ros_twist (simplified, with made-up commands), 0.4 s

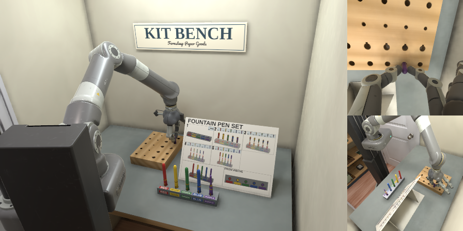R 668 -222 92, 7 -2 -100, 94 -33 7, 12, tips 0 -20 176, 30 125 156, 0 15 179, -30 125 157. Base. Camera -603 -365 875, 89 10 -45, 8 -100 -6

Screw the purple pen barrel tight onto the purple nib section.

twist: {linear: {x: 0.000, y: 0.000, z: 0.043}, angular: {x: 0.00, y: 0.00, z: 0.00}}
gripper: {position: 0.000}
thumb: {thumb_x: 0.000, thumb_y: 0.022, thumb_z: -0.010}
index: {index_x: 0.000, index_y: -0.026, index_z: 0.019}
middle: {middle_x: 0.000, middle_y: -0.037, middle_z: -0.017}
ring: {ring_x: 0.000, ring_y: -0.026, ring_z: 0.019}
cmd_vel: {linear: {x: 0.000, y: 0.000}, angular: {z: 0.000}}
